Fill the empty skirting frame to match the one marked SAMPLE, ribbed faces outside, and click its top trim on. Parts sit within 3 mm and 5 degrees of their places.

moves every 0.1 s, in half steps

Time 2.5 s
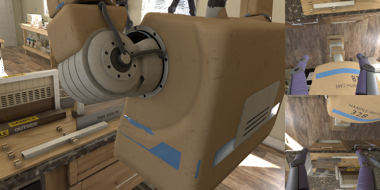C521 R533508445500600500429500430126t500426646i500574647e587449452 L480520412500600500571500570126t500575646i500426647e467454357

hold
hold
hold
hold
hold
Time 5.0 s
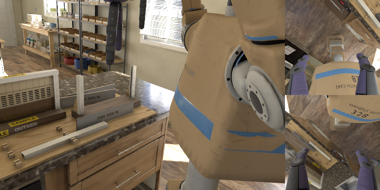C521 R499508431500600500504500400126t500426646i500574647e533448476 L488520370500600500497500600126t500575646i500426647e516453323

B495486582
B495487576
B495488572
B495488567
B496489562
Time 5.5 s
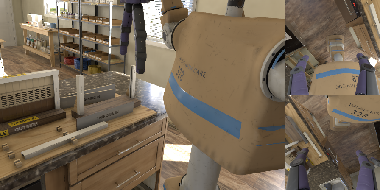C521 R492508421500600500530500404126t500426646i500574647e512448474 L497520360500600500471500596126t500575646i500426647e537453321

B496490556
B497492548
B497493541
B497495533
B498496525
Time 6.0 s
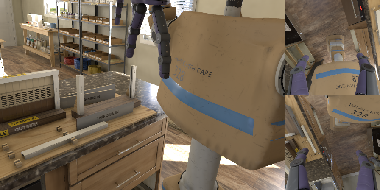C521 R489508416500600500543500410126t500426646i500574647e500448470 L503520355500600500457500590126t500575646i500426647e550453323

B499497517
hold
hold
hold
hold
hold
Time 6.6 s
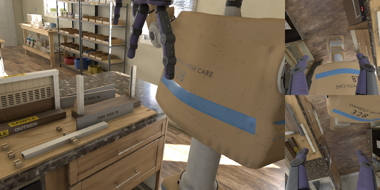C521 R489508414500600500546500411126t500426646i500574647e498448469 L504520354500600500455500589126t500575646i500426647e553453324

R502498499499500498500
R501502497497502495500
R497504495495504491500
R492506493490504487500
R487510494487506482500e444528514
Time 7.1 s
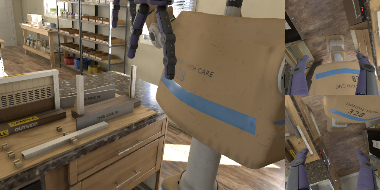C521 R487509413508600495543492410126t500426646i500574647e493450470 L504519354500600500455500589126t500575646i500426647e553452324

R484514493487510478500e430540520
R479516491485514474500e427546522
R474518492483518471500e425558530
R466524494481524467500e422574536
R462530499481528463500e426586543
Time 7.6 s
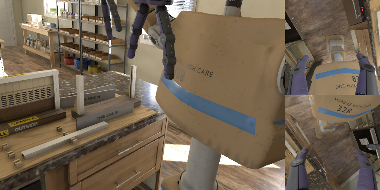C521 R480515411531592477523470407126t500426646i500574647e475464477 L504519354500600500455500589126t500575646i500426647e553452324

R455536503481534460500e431596549
R448542510483542459500e444604555
R443550517487550457500e457612562
R438560529490554455500e475614568
R435572543495560455500e493616576
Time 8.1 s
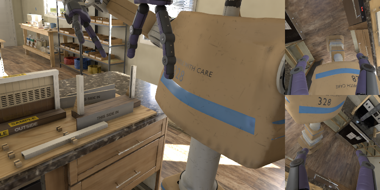C521 R465528415548571449470459414126t500426646i500574647e462491493 L504519355500600500455500589126t500575646i500426647e553452324

R436582558500566456500e516606579
R437592576507572457500e535598584
R446598594513574458500e555578584
R454602612518576459500e570558582
R466598628525576463500e580534574
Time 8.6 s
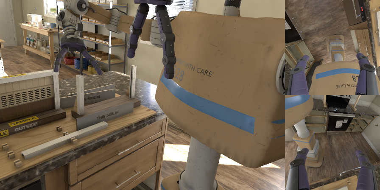C521 R449553438532561427413489452126t500426646i500574647e473514514 L504519355500600500455500589126t500575646i500426647e553452324

R481592643533574465500
R496582653538572469500
R507568660541568471500e584470546
R519550665546564476500e579450533
R527530667550560478500e569436520
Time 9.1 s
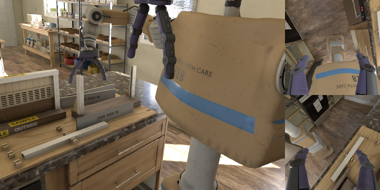C521 R448572480507579440403520515126t500426646i500574647e496510528 L504519355500600500455500589126t500575646i500426647e553453324

R530508656548554484500e561432509
R532494648548548486500e547428498
R532480632547542489500e537424488
R529470615546534492500e527428482
R526464593543528494500e515436478
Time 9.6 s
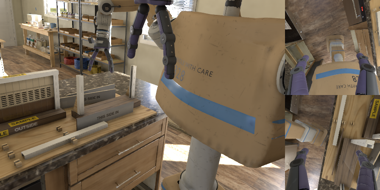C521 R454570513499596471418516555126t500426646i500574647e509491527 L504519355500600500455500589126t500575646i500426647e553453324

R522460582538524494500e509442476
R518460566532518495500e502452476
R515466549526512497500e500462479
R511472535520508498500e498474485
R508480521513506499500e498482489
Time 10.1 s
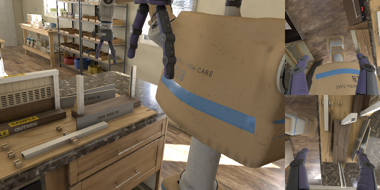C521 R458561531500600497428502570126t500426646i500574647e510479522 L504519354500600500455500589126t500575646i500426647e553453324

R505488509e496490493
hold
hold
R503498498
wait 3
R505494497
R507494496
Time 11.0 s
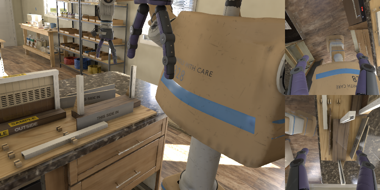C521 R458560532500600500429500570126t500426646i500574647e510478521 L504519355500600500455500589126t500575646i500426647e553453324

hold
hold
hold
R503506498501486502500t500508500i500492500e495496496
R505518497501468502500t500512500i500488500e496492493
R507534496500446500500t500511500i500489500e495498499
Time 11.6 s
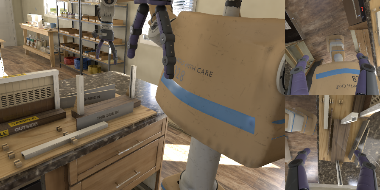C521 R458562532500600500422500562116t500433647i500566647e511477520 L504519355500600500455500589126t500575646i500426647e553453324

R507546496500428500500t500508499i500490499e491508505
R507556496500416500500t500506500i500489500e490514506
R509558495501410502500t500505500i500489500
R509556495500412500500t500506500i500488500
R508556493500412500500t500507500i500489500
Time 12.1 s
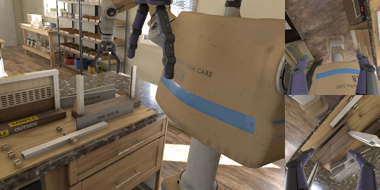C521 R459577531500600500400500494088t500445646i500549647e508479522 L504519355500600500455500589126t500575646i500426647e553453324

R509558495500410500500t500508500i500489500
R508558493501408502500t500508500i500488500
R509558495501408502500t500508500i500488500
R509558495500412500500t500508500i500488500
R506558494500410500500t500508500i500488500
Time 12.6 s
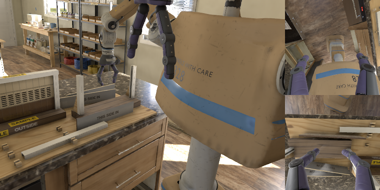C521 R461593529500600500436500423058t500457646i500532647e502485523 L504519354500600500455500589126t500575646i500426647e553453324

R507556496501410502500t500511500i500488500
R509556495501410502500t500512500i500494500
R508556493503412501500t500512500i500495500
R508558493502410499500t500512500
R507558496500408500500t500508498i500486496
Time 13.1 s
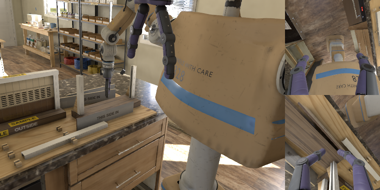C521 R462609528500600500511500401029t500475646i500521647e495493524 L504519354500600500455500589126t500575646i500426647e553453324

R505558497500410500500t500504500i500499500
R506552499501418502500
R505538497501438502500
R506524499501458502500
R503512498501476502500
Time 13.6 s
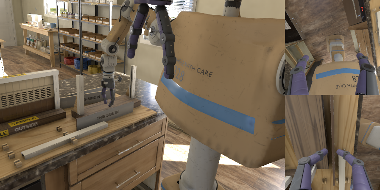C521 R462621528500600500566500425023t500479646i500519647e490501524 L504519355500600500455500589126t500575646i500426647e553453324

Ri500501500
hold
hold
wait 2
R503494501
hold
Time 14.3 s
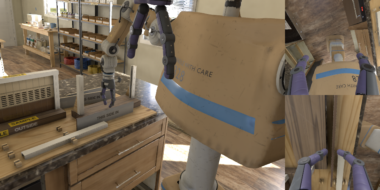C521 R462622528499600500571501429025t500479646i500520647e490502524 L504519355500600500455500589126t500575646i500426647e553453324

hold
R502498499
hold
R503498498
R505506497499500498500
R504518495
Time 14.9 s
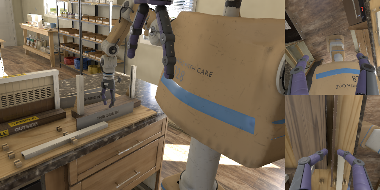C521 R462623528500600500571500429025t500479646i500520647e489502524 L504519354500600500455500589126t500575646i500426647e553453324

R505530497
R503534498
R503532498
R503524498
R504512500
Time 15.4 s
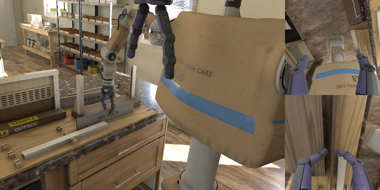C521 R462631528500600499571499429025t500479646i500520647e488510525 L504519355500600500455500589126t500575646i500426647e553453324

hold
hold
R503496498
Rt500506500i500494500
hold
Rt500506500i500494500
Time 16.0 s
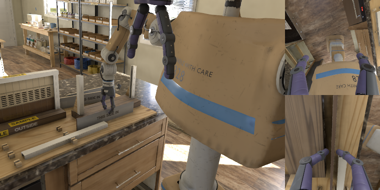C521 R462632528500600500571500429016t500483646i500516647e488511525 L504519354500600500455500589126t500575646i500426647e553453324

Rt500506500i500494500
Rt500506500i500494500
Rt500506500i500494500
Rt500501499i500498499
Rt500513494i500480490
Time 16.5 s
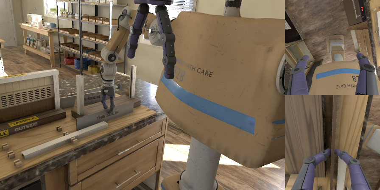C521 R462632528500600500571500429005t500489647i500511648e488510525 L504519354500600500455500589126t500575646i500426647e553453324

Rt500525485i500464476
Rt500532478i500455464
R503492498i500456465
R503476498
R502452499t500530480
